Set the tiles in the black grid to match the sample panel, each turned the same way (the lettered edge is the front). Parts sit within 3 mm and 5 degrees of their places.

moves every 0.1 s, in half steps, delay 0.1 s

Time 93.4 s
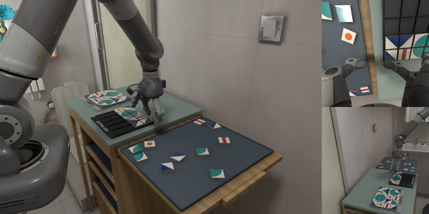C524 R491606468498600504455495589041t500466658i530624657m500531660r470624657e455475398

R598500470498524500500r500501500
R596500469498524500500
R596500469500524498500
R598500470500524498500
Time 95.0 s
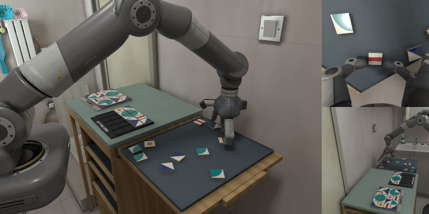C524 R557619447500600503508497600041t500466658i530624657m500531660r470625657e484501398

hold
hold
R498504500
R500510500
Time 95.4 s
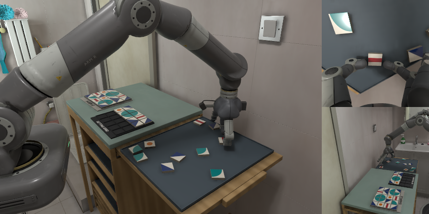C524 R556619447500600503508497600041t500466658i530624657m500531660r470625657e484501398

R500512500
R500510500
hold
hold
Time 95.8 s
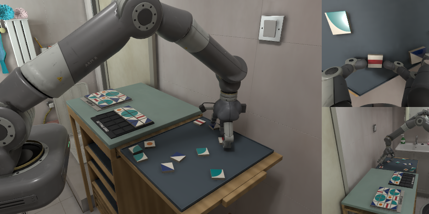C524 R556621447500600503508497600041t500466658i530624657m500531660r470625657e485502398

hold
R500500500t500506500m500495500
hold
Rm500495500
Rt500504500m500495500
Rt500498500m500499500
